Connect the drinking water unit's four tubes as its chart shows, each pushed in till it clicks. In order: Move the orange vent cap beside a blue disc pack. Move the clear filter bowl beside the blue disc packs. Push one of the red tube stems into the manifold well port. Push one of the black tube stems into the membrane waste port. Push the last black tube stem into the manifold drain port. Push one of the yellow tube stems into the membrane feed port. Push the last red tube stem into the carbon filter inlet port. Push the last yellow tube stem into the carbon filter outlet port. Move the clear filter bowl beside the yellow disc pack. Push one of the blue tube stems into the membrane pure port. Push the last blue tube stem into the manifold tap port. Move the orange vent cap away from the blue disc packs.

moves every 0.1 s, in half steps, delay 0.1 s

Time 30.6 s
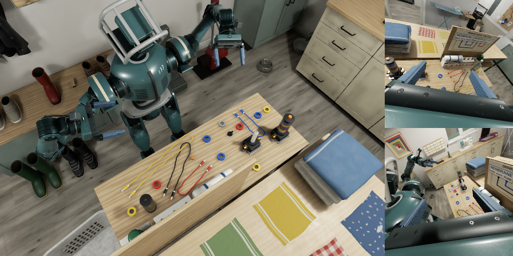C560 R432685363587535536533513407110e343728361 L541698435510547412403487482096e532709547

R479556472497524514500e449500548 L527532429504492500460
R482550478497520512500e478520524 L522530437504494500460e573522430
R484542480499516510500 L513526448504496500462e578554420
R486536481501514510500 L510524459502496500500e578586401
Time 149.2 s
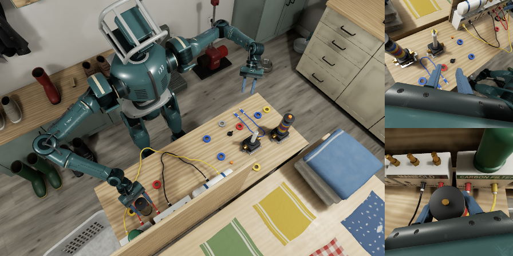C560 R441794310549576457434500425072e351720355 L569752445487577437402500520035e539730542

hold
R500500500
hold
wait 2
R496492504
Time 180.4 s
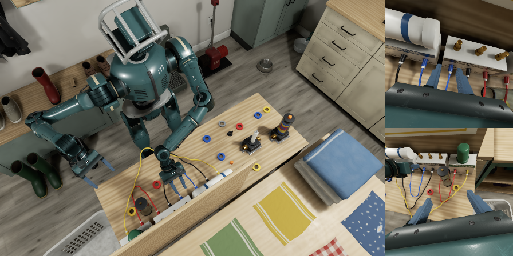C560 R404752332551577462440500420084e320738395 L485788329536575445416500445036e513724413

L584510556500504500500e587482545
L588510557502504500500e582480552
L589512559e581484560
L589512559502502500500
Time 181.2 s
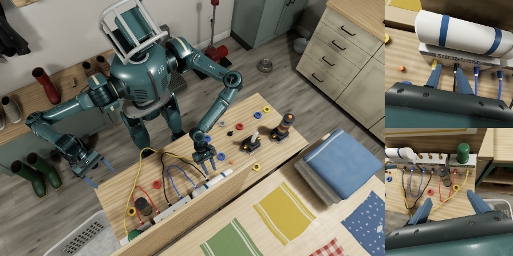C560 R404752332551577462440500420084e320738395 L523793353532576443414499450036e547720438

L586514555502504500500
L584516554e538500576
L571524547500502500500e526502560
L556530536500502500500
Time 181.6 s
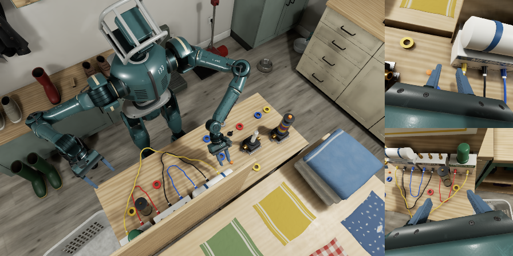C560 R404752332551577462440500420084e320738395 L544796367531576443413500451036e559719458

L537534524
L522534514
L511520505
hold
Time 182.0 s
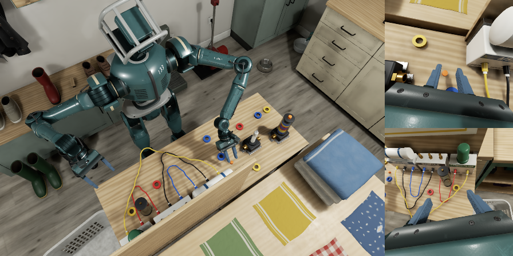C560 R404752332551577462440500420084e320738395 L551803372531576443412500452036e560722462

hold
hold
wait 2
L500514498
L502532498
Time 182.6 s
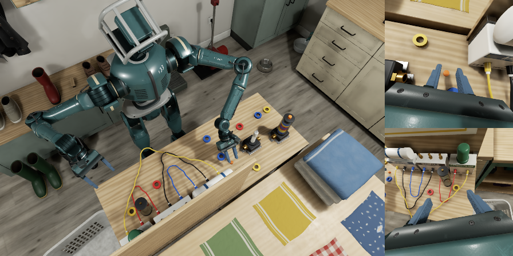C560 R404752332551577462440500420084e320738395 L551804372531576443412500452036e560723462

L502542500
L502542500e495522488
L500534500
L500524500
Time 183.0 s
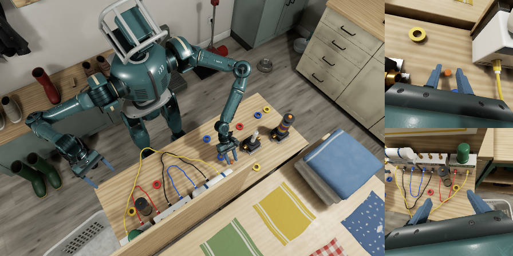C560 R404752332551577462440500420084e320738395 L552813372531576443412500452036e559728460

L500512500
hold
hold
L500502500500500500497
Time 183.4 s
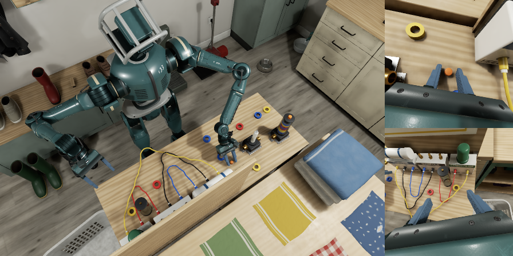C560 R404752332551577462440500420084e320738395 L552815372531576443412500452036e559729459

hold
L500502500500502502497
hold
L500502498500500500497
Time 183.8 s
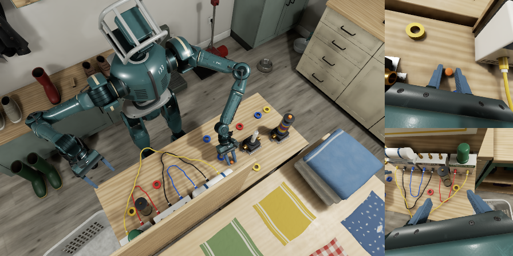C560 R404752332551577462440500420084e320738395 L552814372530576443412500453030e559729460

hold
L498502498500500500497
hold
L500502498500500502497
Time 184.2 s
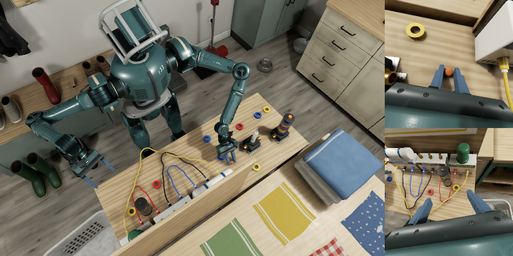C560 R404752332551577462440500420084e320738395 L552815372531576443412500452024e559729460

hold
L500502498500500500497
hold
L498502498500500500497
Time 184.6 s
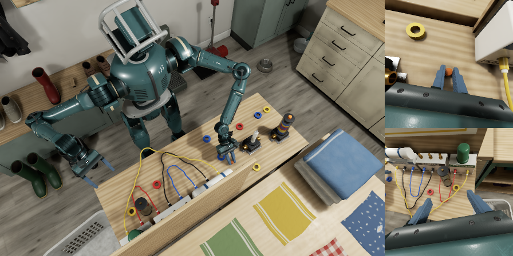C560 R404752332551577462440500420084e320738395 L552815372531576443412500452019e559729459

hold
hold
L500502500500500500497
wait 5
L500494500
L500482500
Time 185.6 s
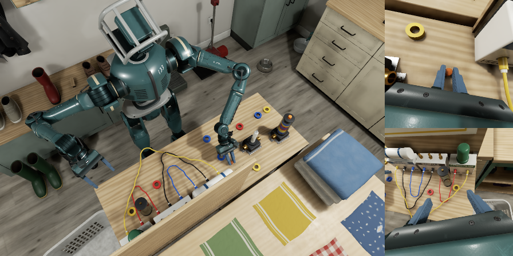C560 R404752332551577462440500420084e320738395 L552814372531576443412500452017e559729459

L500470500
L492466503
L477472506500498500500e500480496
L459478508500496500500e497490490
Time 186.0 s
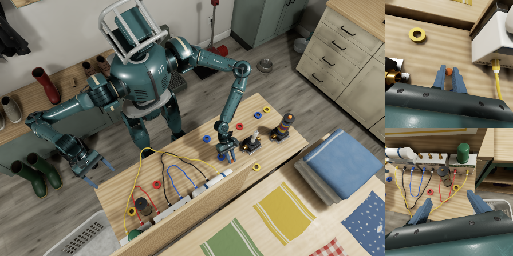C560 R404752332551577462440500420084e320738395 L551809372531576443412500452017e559727461

L437488513500494500500e494504484
L421496518500492500500e489510473
L415498519500492500500
L412500519500492500500
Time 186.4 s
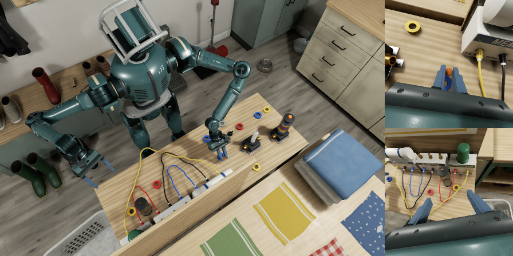C560 R404752332551577462440500420084e320738395 L535806375534576445415500448017e557727455

L412502521500492500500
L412500519500492500500e471522449
L413500519502490500500e466518443
L415502519502492500500e460524444
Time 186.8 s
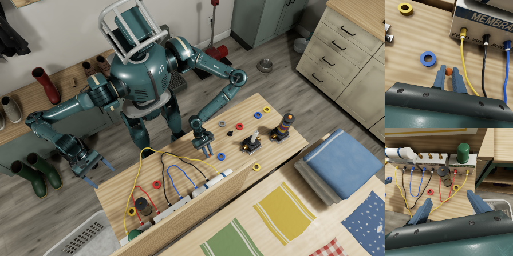C560 R404752332551577462440500420084e320738395 L516806380537576447418500442017e551732444

L427508518500494500500
L445514514500494500500
L467522507
L484528502
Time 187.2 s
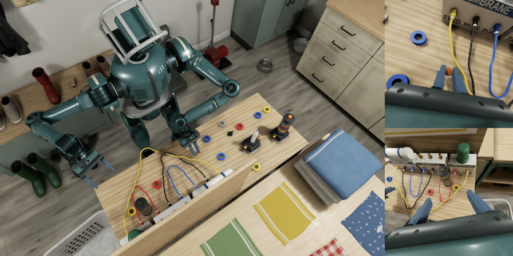C560 R404752332551577462440500420084e320738395 L501808383540576449421500438017e544739436

L494526501
L498520502
L500512500
hold
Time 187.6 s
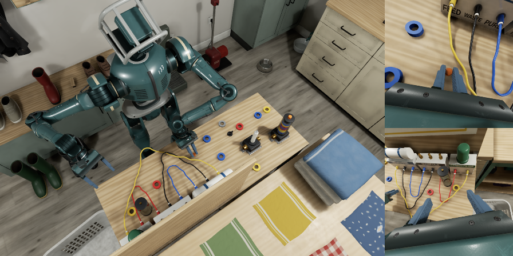C560 R404752332551577462440500420084e320738395 L500813383540576449421500438017e542742436

L500500500
hold
hold
L500504500
L500506500
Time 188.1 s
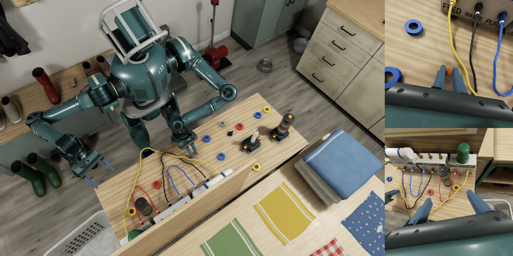C560 R404752332551577462440500420084e320738395 L500814383540576449421500438017e542742436

L500508500
L500508500
L500508500
L500500500
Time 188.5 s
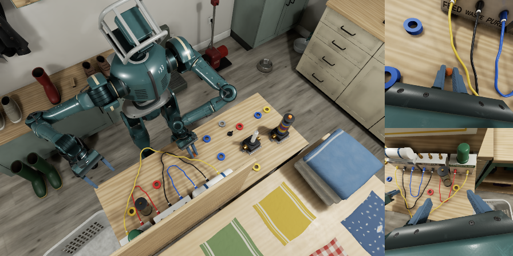C560 R404752332551577462440500420084e320738395 L500815383540576449421500438017e542743436

hold
hold
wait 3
L500500500500500500518
hold
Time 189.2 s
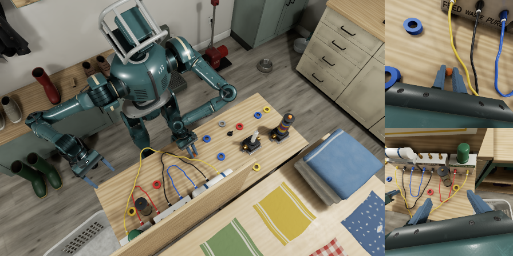C560 R404752332551577462440500420084e320738395 L500815383540576449421500438017e542742436

hold
hold
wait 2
L500498500
L500486502
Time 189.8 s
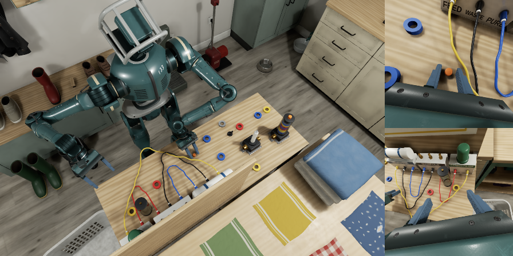C560 R404752332551577462440500420084e320738395 L500815383540576449421500438035e542742436

L498472502
L498462502
L498454502
L496450504
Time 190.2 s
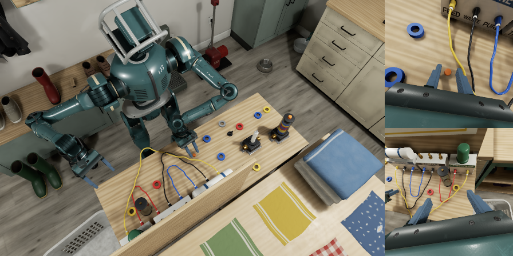C560 R404752332551577462440500420084e320738395 L500808384540576449421500438035e544739437

L496450504
L498460502e504474498
L500472502
L500484500
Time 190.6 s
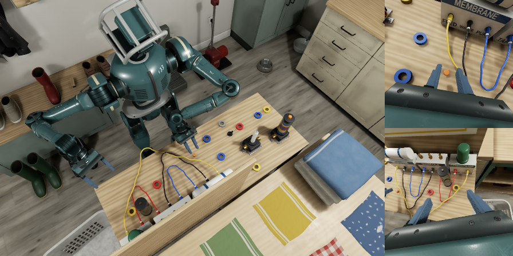C560 R404752332551577462440500420084e320738395 L499798384540576449421500438035e545733436

hold
hold
L500498500500500500540
L505478506500502500540
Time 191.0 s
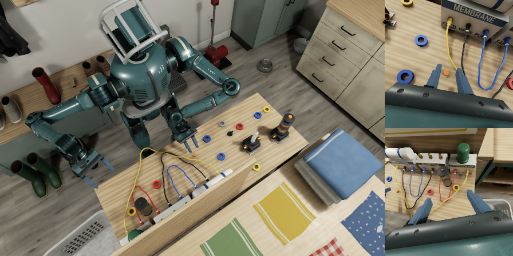C560 R404752332551577462440500420084e320738395 L499797384540576449421500438035e545733437

L513454511500504500540
L518430516500508500540
L522414518500510500540e534438541
L524404520500512500534e533428551
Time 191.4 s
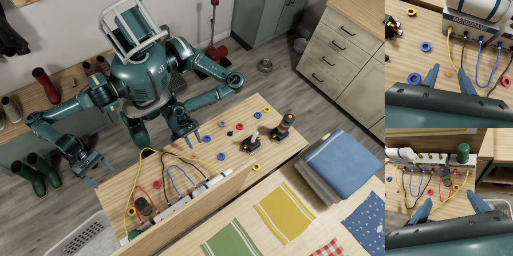C560 R404752332551577462440500420084e320738395 L503782388537576447418500443055e551723443

L526400519500512500500
L526400521500512500500
L526402521500512500500
L529408523500512500500
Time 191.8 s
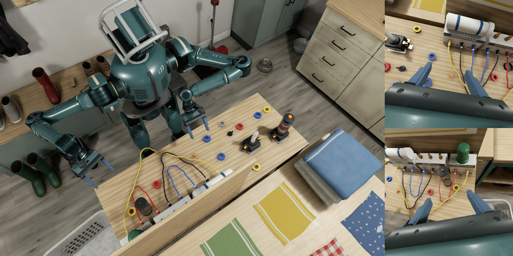C560 R404752332551577462440500420084e320738395 L509760392531576444413500451080e558710458

L535416529500514500500e520462592
L546436537500518500500e520480617
L557458548500520500500
L568480555502522500500
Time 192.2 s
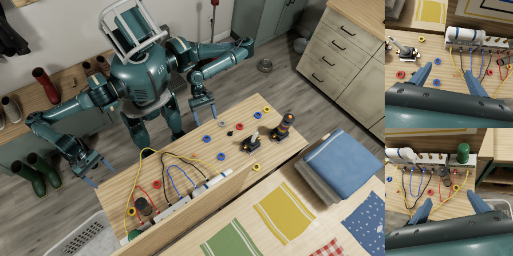C560 R404752332551577462440500420084e320738395 L519746401524576440407499463080e562706483

L575494563502524500500
L577500566500526500500
L577500568498526500500
L579500568500526500500
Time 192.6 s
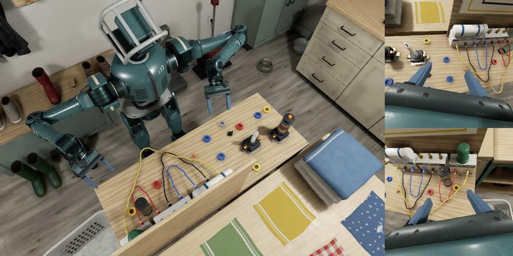C560 R404752332551577462440500420084e320738395 L535745415512576436402499481080e556718519

L579500566500526498500
L579502566500526498500
L579502566502526500500e454528557
L577502566502526500500
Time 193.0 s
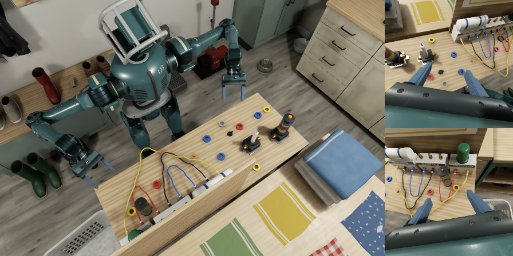C560 R404752332551577462440500420084e320738395 L551745429501576435400499498080e546723535

L573504563500524498500
L562516556500522498500
L549526543500518498500
L533532529502512500500
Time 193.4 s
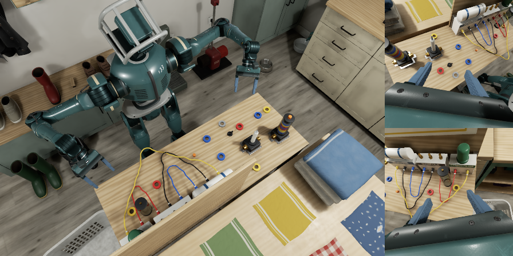C560 R404752332551577462440500420084e320738395 L567748443489576436401500516080e539727542

L520532516502508500500
L509520505
L502506502
hold
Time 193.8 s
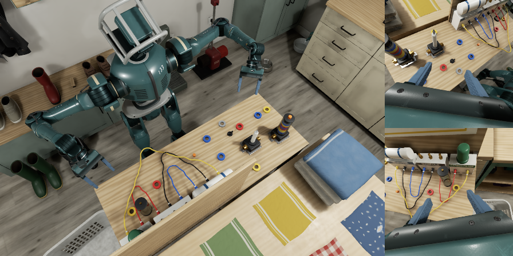C560 R404752332551577462440500420084e320738395 L569752445487576437402499520080e539727542

hold
hold
hold
hold
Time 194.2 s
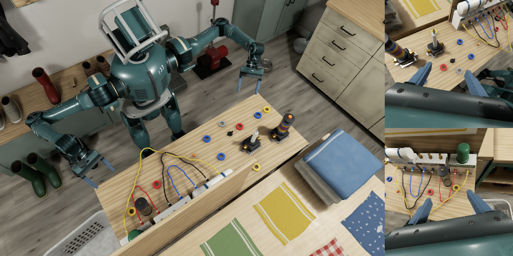C560 R404752332551577462440500420084e320738395 L569752445487577437402500520080e539727542

hold
hold
hold
hold
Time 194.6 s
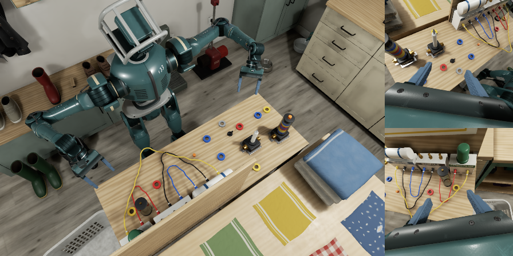C560 R404752332551577462440500420084e320738395 L569752445487577437402500520080e539727542

done
